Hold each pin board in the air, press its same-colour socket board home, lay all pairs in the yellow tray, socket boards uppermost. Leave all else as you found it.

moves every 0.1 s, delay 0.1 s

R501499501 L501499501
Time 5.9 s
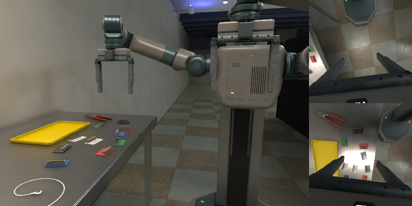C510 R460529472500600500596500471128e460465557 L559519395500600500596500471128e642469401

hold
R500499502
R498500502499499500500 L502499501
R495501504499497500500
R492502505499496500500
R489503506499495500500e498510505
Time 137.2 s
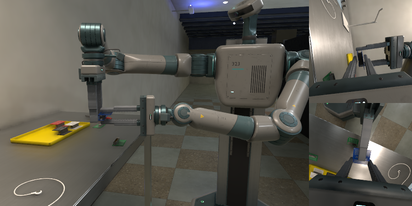C510 R453546424500600500504500400059e453498506 L457543423400500496500400500028e609553429

L512498501
L515498501
L514497501
L510494501
L505492502
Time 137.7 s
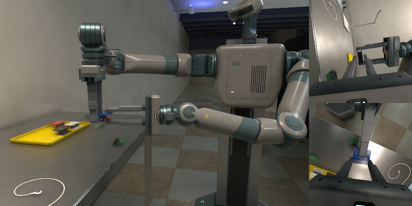C510 R453546424500600500504500400059e453498506 L461542423400500496500400500028e612556428

hold
L502497501
hold
L502498500500500500494
hold
hold
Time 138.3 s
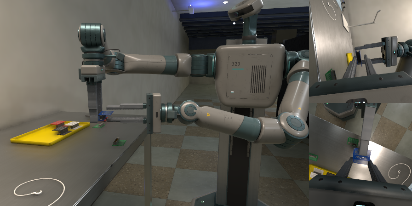C510 R453546424500600500504500400059e453498506 L462541424400500496500400500028e613556427

hold
L501499501500500500477
hold
hold
hold
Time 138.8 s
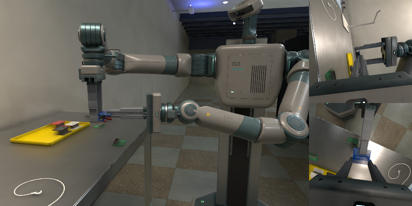C510 R453546424500600500504500400059e453498506 L462540424400500496500400500001e613556427

L502498501
L502496501
L501495501
L501495501
hold
L501496502500500501500
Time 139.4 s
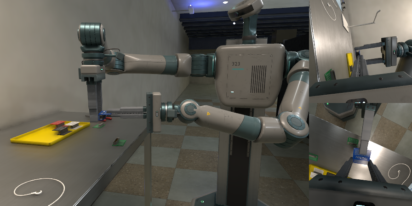C510 R453545424500600500504500400059e453497506 L462540423400500496500400500000e613555426

hold
hold
L502499501
R501501501500500500510 L502501501
R501501501500500500509
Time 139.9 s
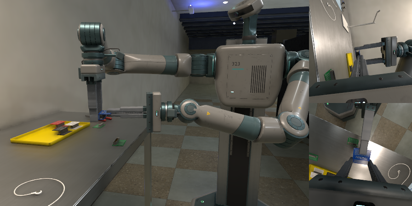C510 R453545424500600500504500400059e453497506 L462540424400500496500400500000e613555427

L501501501
hold
R503498500
R507496501500500501500
R512494501
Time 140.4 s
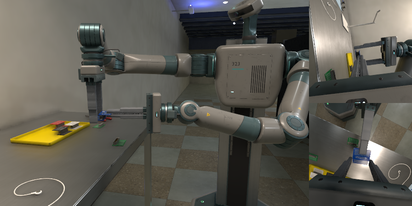C510 R453546424501600500504500400068e453498506 L462540424400500496500400500000e613556427

R515493502500500501500
R515493501
R511494501
R507496501500500500482
R503498501
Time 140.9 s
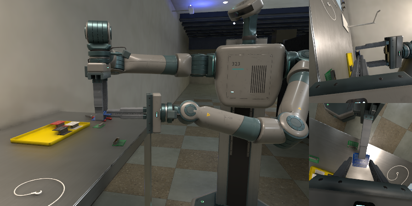C510 R458544424499600500504500400068e454497506 L462540424400500496500400500000e613556427

hold
hold
L501498501500500500519
hold
hold
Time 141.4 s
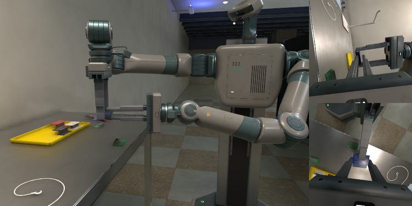C510 R458544424500600501504501400059e454497506 L462540424400500496500400500019e613556427

hold
R500498501
R496498501e501496498
R490499501
R480499501500495501500
R473500502500488500500
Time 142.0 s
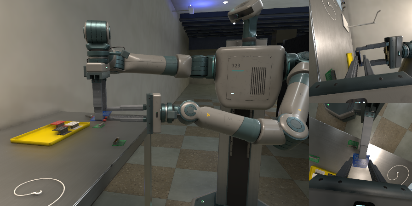C510 R456544424500600501504501400059e454496506 L462541424400500496500400499019e613557427

R468503506500475500500
R466506510499463500500
R467507512499453501500
R468508514499447501500e497502511
R469508514500445501500
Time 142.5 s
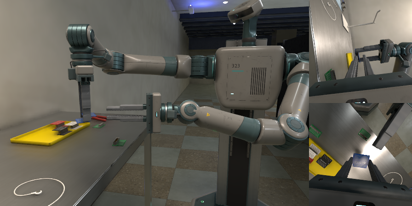C510 R441546427500600500550500414059e453497509 L462540424400500496500400499019e613557426

R469508515500444501500
R468509515500444500500
R468509515500444500500
R469508514500444500500
R469508514499444501500e499502502
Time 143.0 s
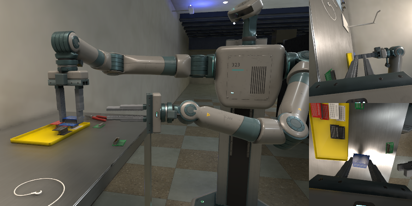C510 R427551433501600500598499481059e452499513 L462540424400500496500400499019e613556427

R469508514499444501500e500499501
R468508515499444501500
R469508515500444501500
R469508515500444501500
R470509514500445500500
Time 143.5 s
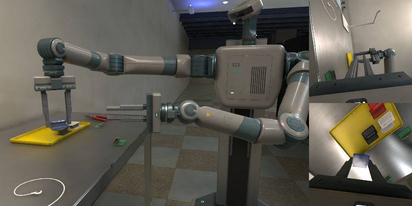C510 R413555439501600500579499561059e452499515 L462540424400500496500400499019e613557427

R471510514499448500500
R477512511499458500500
R484513508499469501500
R492512505500482501500
R497510503
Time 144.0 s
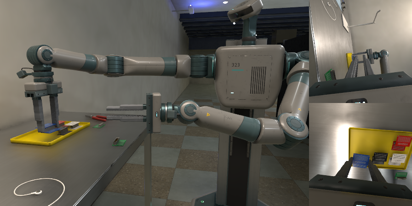C510 R402561444502600500526500597059e452501512 L462540424400500496500400499019e613556427

hold
hold
hold
hold
R502503501
R502508502500499500500
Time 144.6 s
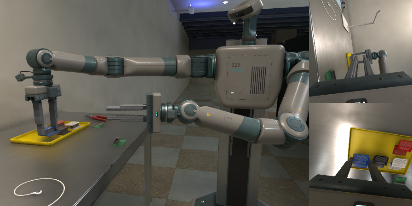C510 R401563444501600500522500598059e452502512 L462540424400500496500400499019e613556427

R502513502e501503500
R502515502
R502511501
R502507501
hold
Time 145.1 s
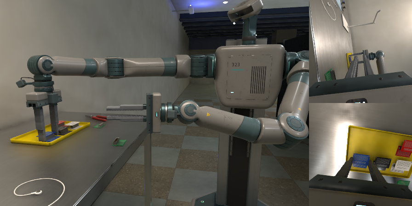C510 R401569445502600500521499598059e452503513 L462540424400500496500400499019e613556427

R502500501500500501510
R502500501500500500508
hold
R501498501500500500500
R502498501
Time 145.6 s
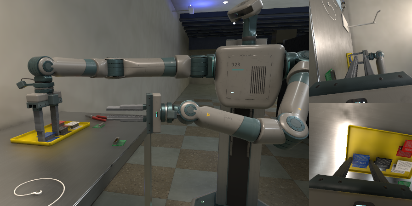C510 R401570445501600500521500598067e452504513 L462540424400500496500400499019e613556427

hold
hold
hold
R501493501 L504499508500502500500
R501487501 L507498518500503500500
R503478503 L512496535500506500500
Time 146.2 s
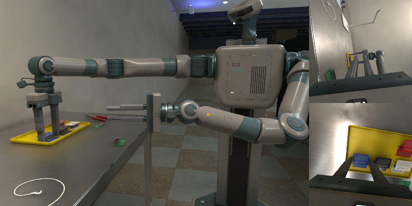C510 R401569445501600500521500598067e452503513 L462540425400500497500400499019e613556427

R506472506 L515496549500508500500
R514473517 L518495559499510500500
R523478529500499500500 L519495564499511500500
R532487542500498500500 L520495565500511500500
R540493552500498500500 L521495565500511500500
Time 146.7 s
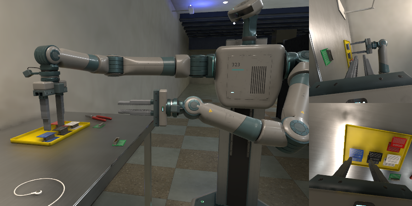C510 R406559451500600500520500598067e451501521 L469539447400500509500400500019e617560426

R544498557500498500500 L520495564500511500500
R546499559500498499500 L519495560500511500500
R547500559500498499500 L516496548500509500500e498503504
R546501559 L512496534500506500500e498502504
R544502556501498499500 L507498520e498501502
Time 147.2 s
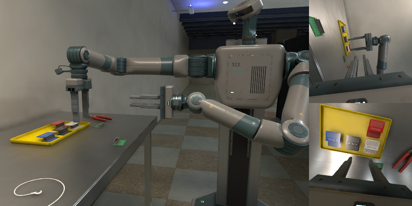C510 R425559475499600499517501598067e452501553 L476537472403500523500400500019e618563428

R540504550 L503498509500502500500e498498499
R530507537 Le498498499
R520510525500499498500e509502525
R511510513e504503512
R506508506
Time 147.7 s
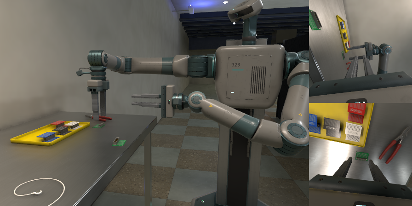C510 R438562493499600500516500599067e458500574 L477537475403500526500400500019e618563429

R503504502
R502502501
L502499501
hold
hold
R501501500500500500493
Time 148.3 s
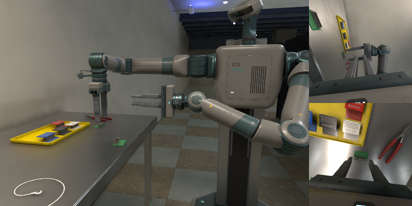C510 R439564493500600500515500599067e459501576 L477537475403500526500400500019e618563429

R501505500500500500487
R500510500
R500512501
R500511501500500501500
R501507501
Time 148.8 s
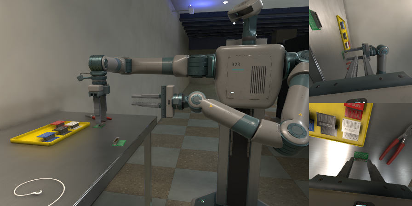C510 R438567493501600500515500599054e459501576 L477537475403500526500400500019e618563429

R501504500
hold
hold
hold
R502498501500500500480
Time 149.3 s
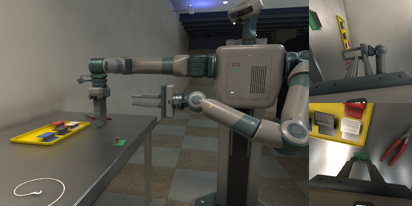C510 R438569493500600500515500599054e459501576 L477537475403500526500400500019e618563429

hold
hold
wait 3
R501494501
R501488500500501500500
R503480499500507500500
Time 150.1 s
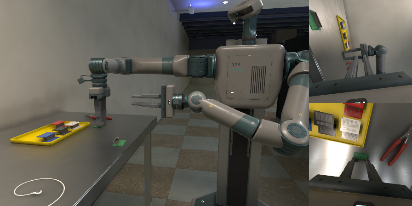C510 R438569493500600500515500599043e459501576 L477537475403500526500400500019e618563429

R505474498500515500500
R508474496500529500500
R511476494500542500500
R514480493500551500500
R515482492500555500500e495502491
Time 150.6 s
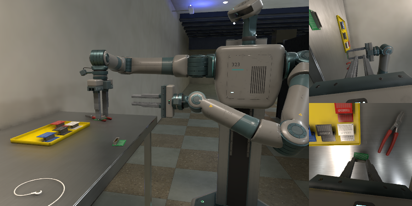C510 R440560492500600500544500590043e459500575 L477537475403500526500400500019e618563429

R515483493500557500500
R515482492500558500500
R515482492501558500500
R516483492501558499500
R515483492500558500500
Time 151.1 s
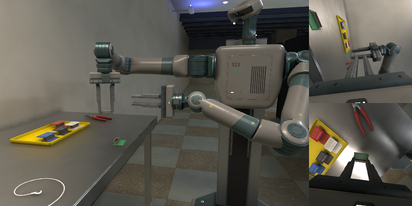C510 R446552488500600500597500525043e457500571 L477537475403500526500400500019e618563429

R515483492500558500500
R515482492500558500500
R516482492500558500500
R515483492500558500500
R516483492500558500500
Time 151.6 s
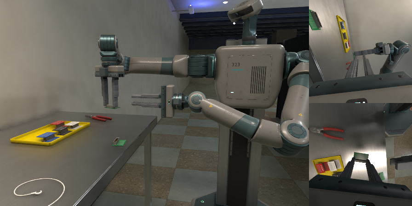C510 R453545484500600500581500441043e455499566 L477537475403500526500400500019e618563429

R515483492500558500500
R516483492500557500500
R518484492500553500500
R520486492500547500500
R525489492500534500500
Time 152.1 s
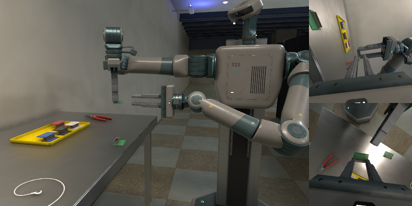C510 R459538481500600500508500400043e454499560 L477537475403500526500400500019e618563429

R530493491500522500500
R532496492
R530498493
R523498495
R515499497
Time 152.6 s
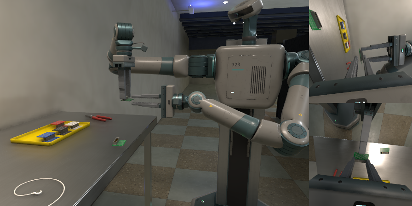C510 R471536477499600501475501403043e452499553 L477537475403500526500400500019e618563429

R508499499
L501499501500500500481
hold
hold
hold
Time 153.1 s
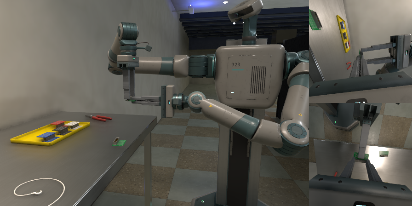C510 R474536476500600501475501403043e452499551 L477537475403500526499400500001e618563429

hold
hold
R501499501500500500515
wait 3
R499498501
R494498503
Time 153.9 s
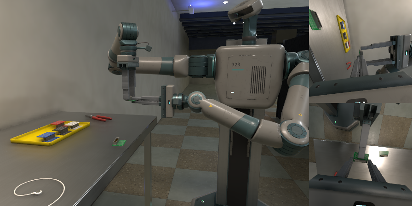C510 R474536476500600501475500403058e452499551 L477537475403500526500400500001e618563429

R484498504
R474499505
R465502499500499500500 L501499501495500502500
R461507487499498500500 L501499501488500504500
R462515473500496500500 L501499500475500507500
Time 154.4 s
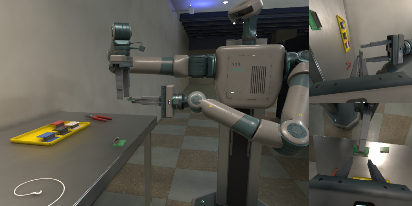C510 R466536477500600501475501403058e452499554 L477537475403500526500400501001e618563429

R466522460500495501500 L502499500459500511500
R478526452500494501504 L502498500446500514500
R496527449499493502500 L502498501438500516500
R516528450499493502505 L501498501435500517500
R533528451499493501500 L502499502434500517500
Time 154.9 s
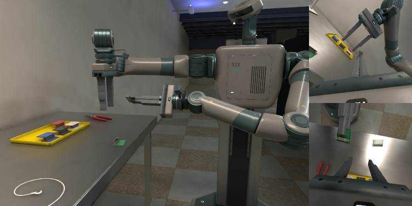C510 R453545460501600501482501402062e450501541 L477537475403500525515420559001e618553421

R541528454499493501504e501510454 L502499501434500517500e495465485
R542527457499494500500e503511455 L502499501434501517500
R536525465499495500500e503508464 L501499500434501517500
R526523476499497500500e503509475 L501499501434501517500
R515518487 L501499501435500517500
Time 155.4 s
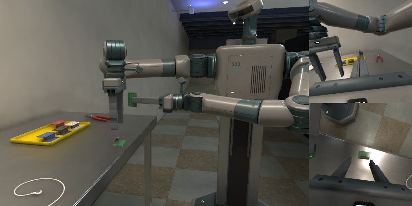C510 R468558440500600501492501400071e451506522 L477537475403500526525513596001e615537414

R508512495499499500500 L501498502435500517500
R503507499 L501499502435500517500
L501499501437500517500
L501499500446500514500
L502498501459500511500
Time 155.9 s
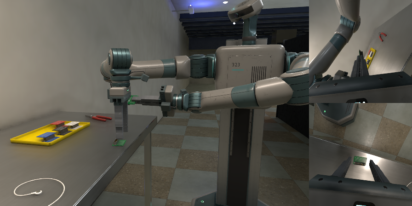C510 R472564437500600500494500400071e451508518 L477537475403500525510592539001e610515411

L502498501474500506500
L502498501487500503500
L501499501
L501499500
hold
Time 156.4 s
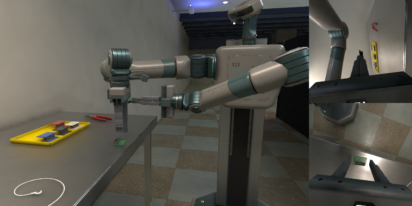C510 R472564437500600500494500400071e451508518 L477537475403500526500600500001e606503413

hold
R502502501500500500497
R502507501
R501513501
R501516501
R501515501
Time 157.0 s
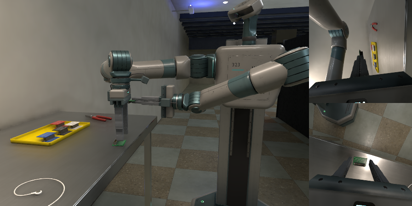C510 R472566437500600500494500400068e451509519 L477537475403500526500600500001e606503413

R501513501
R501508501
R501505501
hold
hold
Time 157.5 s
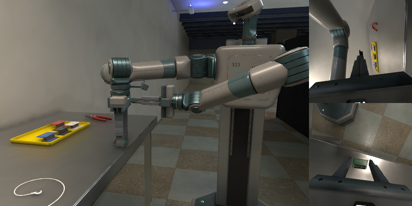C510 R472571437500600500494500400068e451510519 L477537475403500526500600500001e606503413

hold
R501502501500500500493
hold
hold
hold
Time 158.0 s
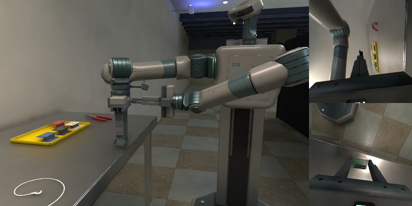C510 R472571437500600500494500400061e451510519 L477537475403500526500600500001e606503413

R501502500500500500486
hold
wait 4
R501498501
R501493501500499500500
R500484502500496500500
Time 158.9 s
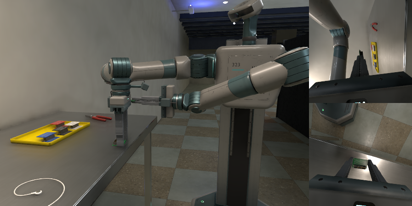C510 R472571437500600500494500400059e451511519 L477537475403500526500600500001e606503413

R499476504500491500500
R494475509500480500500
R489478514500467500500
R484484518500456500500
R481487521500449500500
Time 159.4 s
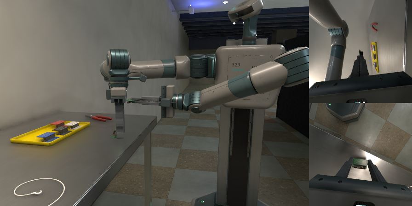C510 R469563440500600500515500401059e451508522 L477537475403500526500600500001e606503413

R480488522500446500500
R480488523501445500500
R480488523501444500500
R479488523501444500500e499492522
R479488523500444500500
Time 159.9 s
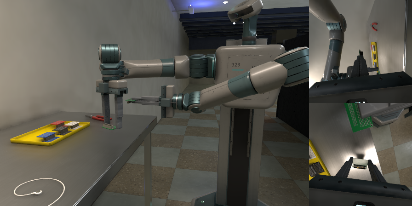C510 R460558449501600500582500443059e450506532 L477537475403500526500600500001e606503413

R480488523500444500500
R482488524500444500500
R486488525500444500500
R493487530500444500500
R502485536500444500500
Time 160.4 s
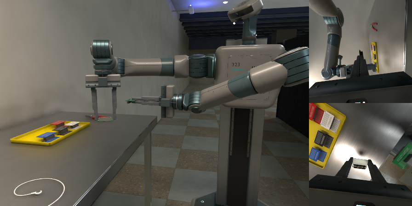C510 R452554459501600501597499524059e450503542 L477537475403500526500600500001e606503413

R511483540500444500500
R516483542500446500500
R521485537500452500500
R525487529500461499500
R529490516501474499500
